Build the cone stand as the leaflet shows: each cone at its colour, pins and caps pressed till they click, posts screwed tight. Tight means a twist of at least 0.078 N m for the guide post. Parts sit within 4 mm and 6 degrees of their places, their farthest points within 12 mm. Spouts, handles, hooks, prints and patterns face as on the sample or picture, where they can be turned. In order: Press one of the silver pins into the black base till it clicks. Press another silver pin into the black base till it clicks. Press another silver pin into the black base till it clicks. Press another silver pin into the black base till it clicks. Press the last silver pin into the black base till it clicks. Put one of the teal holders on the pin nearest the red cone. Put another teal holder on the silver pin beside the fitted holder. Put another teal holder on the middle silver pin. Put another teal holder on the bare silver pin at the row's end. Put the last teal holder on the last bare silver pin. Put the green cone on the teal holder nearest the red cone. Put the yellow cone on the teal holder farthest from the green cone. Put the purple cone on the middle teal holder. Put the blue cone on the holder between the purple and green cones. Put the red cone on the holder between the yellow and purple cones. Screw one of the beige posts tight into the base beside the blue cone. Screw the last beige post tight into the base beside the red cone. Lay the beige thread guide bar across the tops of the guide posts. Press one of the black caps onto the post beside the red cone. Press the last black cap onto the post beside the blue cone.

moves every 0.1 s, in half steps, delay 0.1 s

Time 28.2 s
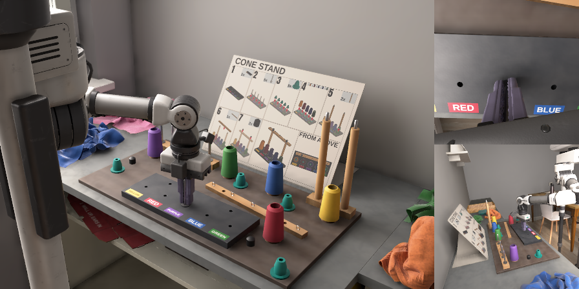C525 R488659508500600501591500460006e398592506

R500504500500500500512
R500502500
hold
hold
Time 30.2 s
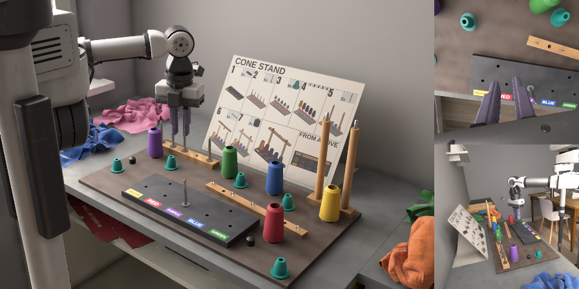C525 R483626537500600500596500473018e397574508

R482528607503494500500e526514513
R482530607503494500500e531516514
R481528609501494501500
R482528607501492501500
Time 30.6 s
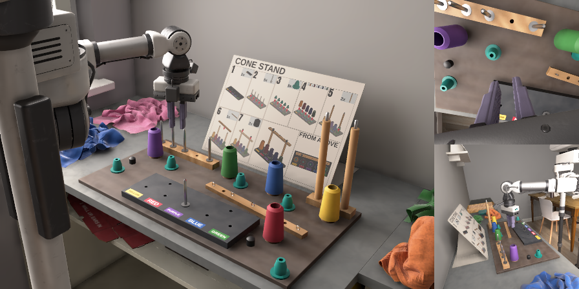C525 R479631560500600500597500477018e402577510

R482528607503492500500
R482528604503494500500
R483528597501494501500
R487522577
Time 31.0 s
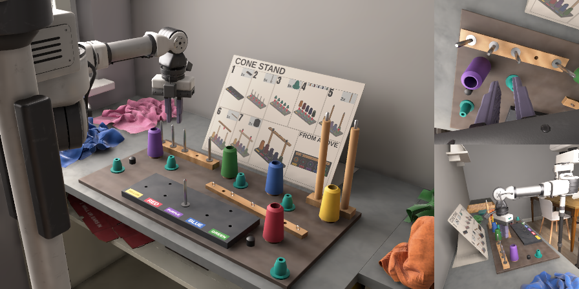C525 R475636582500600500598500482018e412578514

R492516554503498500500
R496508529503498500500
R498504511
hold
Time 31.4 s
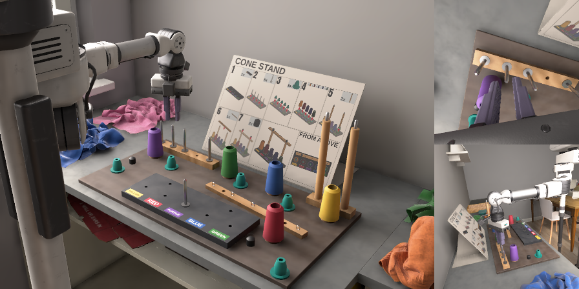C525 R474639591500600501599500484018e422579517

R500500500500500500500
hold
R500504500
R500524500
R500548500
R500572500
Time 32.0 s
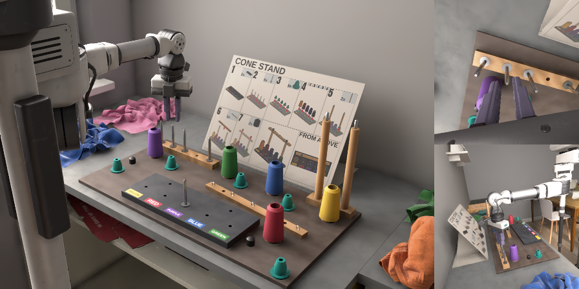C525 R474641591500600501599500484018e422580517

R500582500
R500572500
R501550501
R501524501
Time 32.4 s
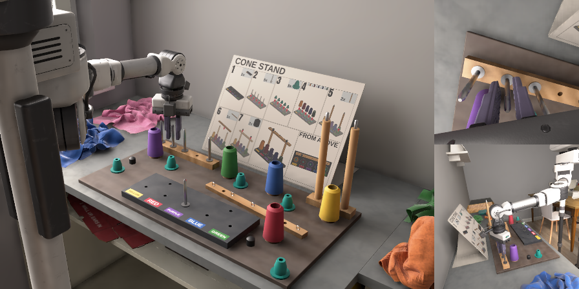C525 R474656591500600500599500485018e424587516

R500508500
hold
R499500499500500500481
hold
hold
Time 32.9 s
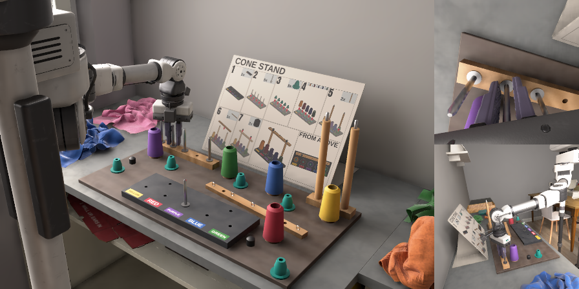C525 R474659591500600501599500484018e425588516

hold
hold
hold
R501498501
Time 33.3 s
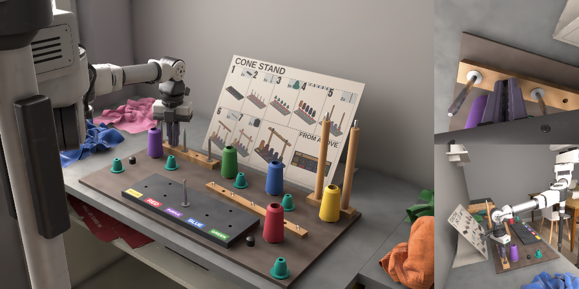C525 R474659591500600501599500484007e425588516

R500484500
R499466499
R496448486
R495444469
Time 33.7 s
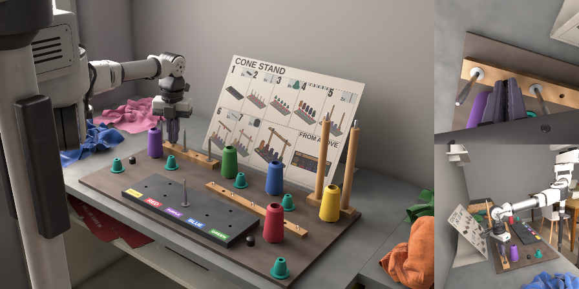C525 R473654591500600501599500484007e424587516

R487454440
R481470413e408500471
R478486395e404508463
R478496389
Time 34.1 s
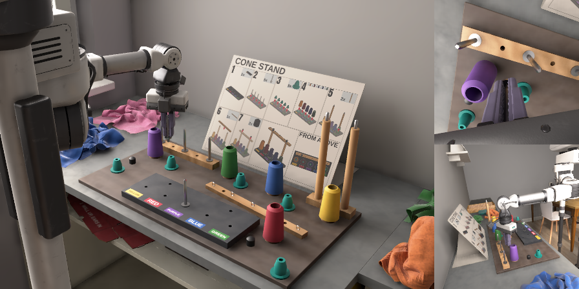C525 R471646577500600502599500484007e410583513

R477502388
R477502388
R477500391
R477500391
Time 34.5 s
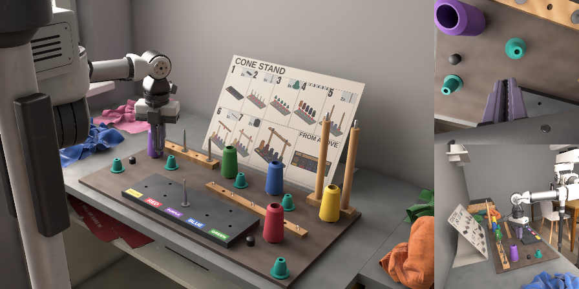C525 R466646555500600502599500484007e392584504

R477502394
R479508401e448514456
R486518429
R492526458
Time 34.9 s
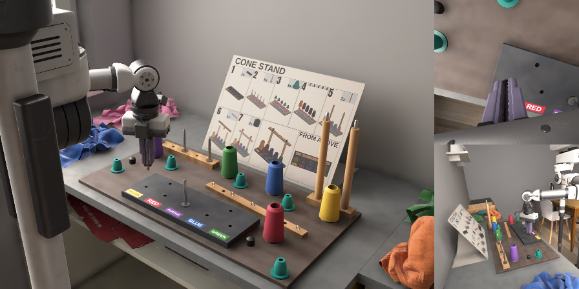C525 R461647534500600501599500484007e380585495

R498518482
R500508494
hold
hold
R500516500
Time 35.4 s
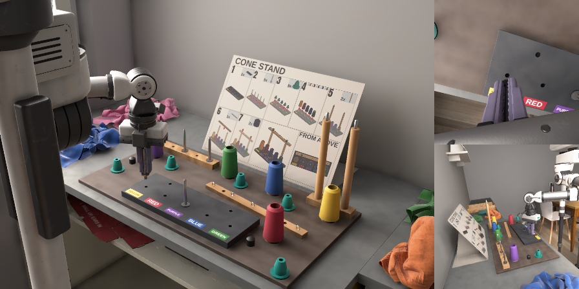C525 R460650530500600501599500484007e378588493

R500530500
R501532499
R500526500
R500522500
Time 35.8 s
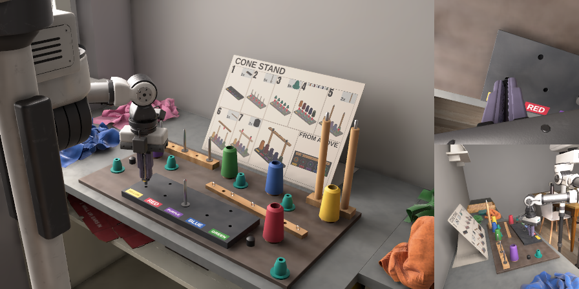C525 R461654530500600501599500485007e378590493

R500518500
R500514500
hold
hold
